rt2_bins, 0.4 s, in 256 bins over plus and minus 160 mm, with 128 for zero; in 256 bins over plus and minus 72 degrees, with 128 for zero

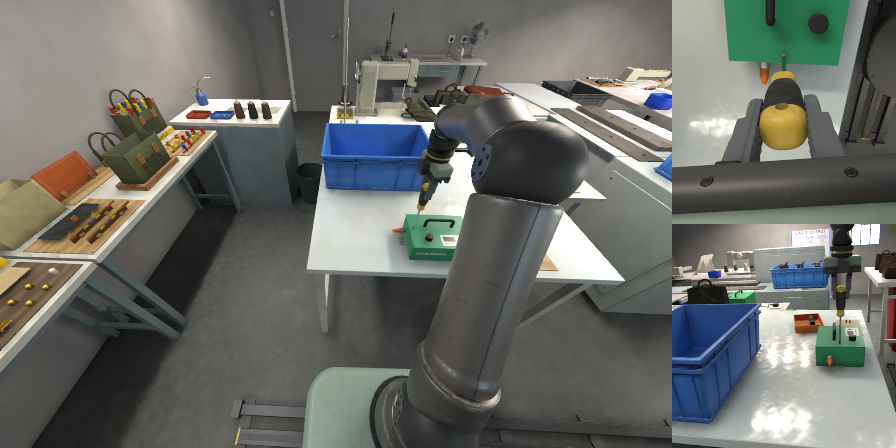R 586 -121 257, 0 -1 -100, -99 -12 0, 31. Base. Camera 12 152 703, 69 2 -72, 2 -100 0

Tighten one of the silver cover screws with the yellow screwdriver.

0 130 128 128 128 128 41 205 128 128 128
